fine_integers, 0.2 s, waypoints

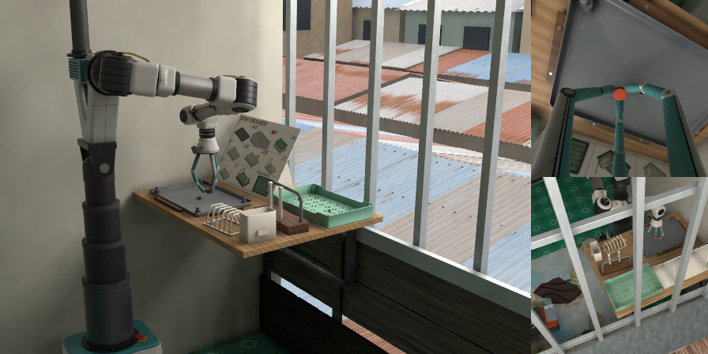R 443 130 50, 0 -1 -100, 0 100 -1, 19, tips 0 -15 199, 14 8 199, -14 8 199. Base. Camera -585 -2058 751, 49 83 -26, 86 -50 0
44336,13027,5039,74,31400,-87,1918,0,-1470,19879,1438,837,19896,-1440,834,19903,0,0,0

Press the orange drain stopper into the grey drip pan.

42929,17361,4247,-1154,31350,21,443,0,-502,19578,146,105,19407,-114,86,19399,6,3,3
